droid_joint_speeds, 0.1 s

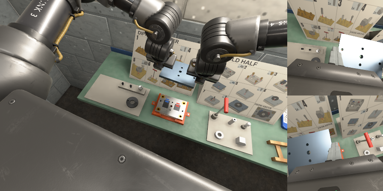R joints 106 -2 -117 102 -70 -18 14, 550 -31 267, 51 -5 -86, -3 -100 4, 0. L joints 103 17 -114 113 -72 -25 5, 552 142 268, 51 3 -86, 0 -100 -4, 0. Torso joints 910. Base. Head 25 58. Camera 96 30 732, 49 22 -85, 42 -91 1

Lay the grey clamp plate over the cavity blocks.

[0.15, -0.06, 0.08, 0.45, -0.23, -0.09, 0.51, 1.00, 0.15, -0.03, 0.01, 0.50, -0.23, -0.11, 0.55, 1.00, 0.000, 0.009, 0.000, 0.00, 0.00, 0.00]
